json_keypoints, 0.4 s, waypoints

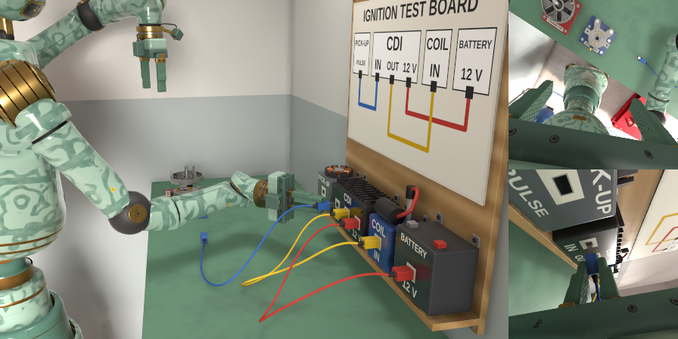R 621 -449 936, 43 -90 0, 0 0 100, 15. L 412 -1 1176, 0 0 -100, 0 -100 0, 110. Base. Camera -9 -1231 1291, 49 83 -26, 86 -51 -1
{"right": {"points": [569.6, -340.8, 935.4, 621.1, -449.2, 918.2, 621.1, -449.2, 953.1]}, "left": {"points": [412.3, -1.3, 1296.5, 412.2, -66.3, 1176.5, 412.2, 63.7, 1176.5]}, "base": [0.0, 0.0, 0.000]}

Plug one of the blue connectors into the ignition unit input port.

{"right": {"points": [572.8, -342.6, 934.4, 624.3, -451.0, 924.6, 624.3, -451.0, 944.6]}, "left": {"points": [412.0, -1.6, 1296.6, 412.0, -66.6, 1176.6, 412.0, 63.4, 1176.6]}, "base": [0.0, 0.2, 0.000]}
